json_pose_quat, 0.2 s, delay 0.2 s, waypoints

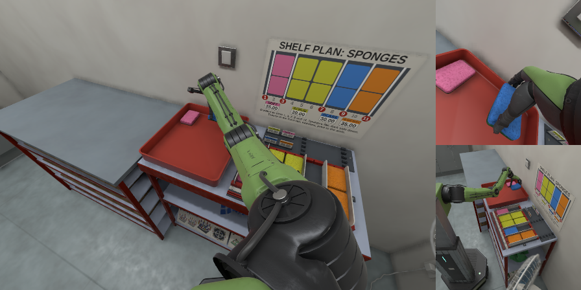R 599 -600 120, -1 -3 -100, 43 -90 2, 96, tips 16 -10 124, 21 102 125, 4 103 125, -13 99 121. Base. Head -49 46. Camera 105 -62 617, 46 -52 -72, -75 -66 0
{"arm": {"position": [0.599, -0.600, 0.120], "rotation": [0.012, 0.975, 0.222, -0.008], "gripper": 0.096, "thumb": [0.016, -0.010, 0.124], "index": [0.021, 0.102, 0.125], "middle": [0.004, 0.103, 0.125], "ring": [-0.013, 0.099, 0.121]}, "base": [0.000, 0.000, 0.000], "head": [-0.851, 0.798]}

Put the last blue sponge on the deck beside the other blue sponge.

{"arm": {"position": [0.598, -0.600, 0.120], "rotation": [0.013, 0.975, 0.222, -0.007], "gripper": 0.094, "thumb": [0.015, -0.007, 0.125], "middle": [0.004, 0.102, 0.125], "ring": [-0.013, 0.097, 0.121]}, "base": [-0.111, 0.003, -0.062]}
